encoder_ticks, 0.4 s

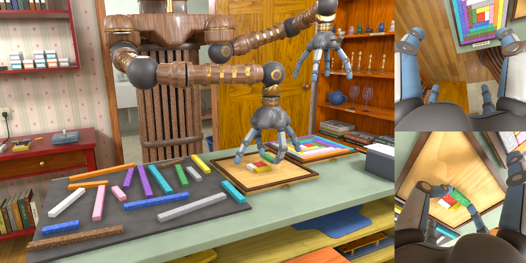R joints 3 83 -91 79 83 -88 74, 664 173 57, -1 -1 -100, 100 5 -1, 57, tips 0 -38 179, 127 0 171, 0 39 179, -127 0 171. L joints 97 103 -76 118 108 -96 148, 465 553 297, 0 0 -100, 57 -82 0, 195, tips 0 110 179, 110 0 179, 0 -110 179, -110 0 179. Torso joints 318. Camera 1461 -349 418, -91 30 -27, 32 95 -4
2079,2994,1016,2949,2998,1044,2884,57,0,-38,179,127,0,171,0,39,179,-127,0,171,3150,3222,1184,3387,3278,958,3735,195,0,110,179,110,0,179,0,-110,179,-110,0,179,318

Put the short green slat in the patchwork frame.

2074,2991,1017,2943,2993,1048,2893,43,0,-34,178,127,0,171,0,32,177,-127,0,171,3150,3221,1184,3387,3278,958,3735,195,0,110,179,110,0,179,0,-110,179,-110,0,179,318
